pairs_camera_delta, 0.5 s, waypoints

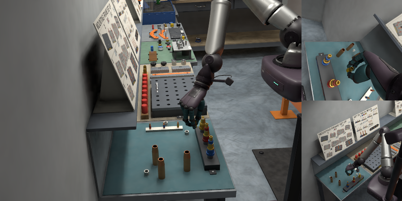R 164 86 1198, 5 89 44, -75 33 -57, 8, tips 13 34 124, 25 58 126, 6 55 125, -10 43 56, -22 42 51. Base. Camera 753, -6 -89 -45

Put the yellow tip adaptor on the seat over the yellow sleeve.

position x=+47 y=-49 z=+93 rotation rx=-2.5 ry=-38.4 rz=-19.3 grip=-8 thumb thumb_x=+3 thumb_y=+16 thumb_z=-5 index index_x=-3 index_y=-12 index_z=-5 middle middle_x=+0 middle_y=-5 middle_z=-3 ring ring_x=+0 ring_y=+0 ring_z=+0 little little_x=+0 little_y=+0 little_z=+0 | base forward=+0 left=+0 turn_left=+0.0
